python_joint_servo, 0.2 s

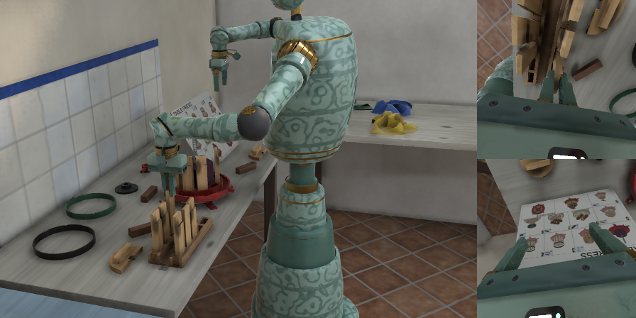R joints 119 85 -118 123 -123 105 -164, 339 -399 328, 0 0 -100, 20 98 0, 110. L joints 44 61 -54 95 99 -101 -44, 427 394 174, 0 0 -100, 98 -22 0, 10. Torso joints 452. Base. Camera 115 1821 821, 6 -93 -35, -100 -6 -2
right.servo_j([2.071, 1.479, -2.067, 2.141, -2.141, 1.831, -2.864])
right.gripper.move(0.110)
left.servo_j([0.770, 1.068, -0.943, 1.660, 1.733, -1.761, -0.760])
left.gripper.move(0.010)
torso.move(0.452)
base.move(0.000, 0.000, 0.000)

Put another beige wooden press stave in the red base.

right.servo_j([2.070, 1.478, -2.068, 2.139, -2.140, 1.829, -2.865])
left.servo_j([0.869, 1.039, -0.972, 1.707, 1.834, -1.897, -0.596])
left.gripper.move(0.000)
